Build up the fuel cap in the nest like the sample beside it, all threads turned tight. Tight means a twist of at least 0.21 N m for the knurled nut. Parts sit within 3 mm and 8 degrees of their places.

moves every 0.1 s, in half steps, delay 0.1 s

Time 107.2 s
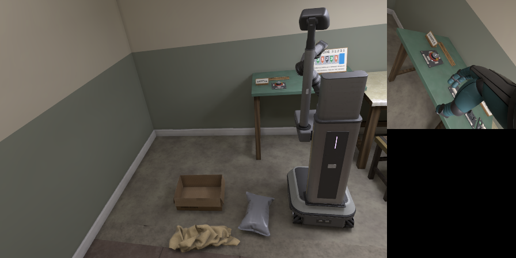C532 R690684708500600500487500599049t512508605i520570605m506570605e647647619

B570500499
B567500500
B563501500
B559501499
B555500499
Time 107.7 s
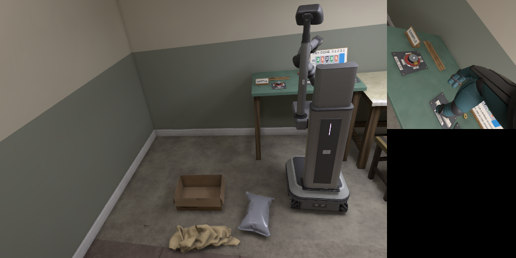C532 R698684743500600500487500599049t512508605i520570605m506570605e655647654

B550500500
B544500500
B538500500
B532500500
B525500500
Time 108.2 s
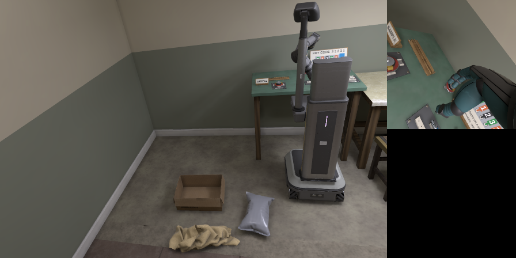C532 R703684767500600500487500599049t512508605i520570605m506570605e660647679

B518501500
B511500500
hold
hold
hold
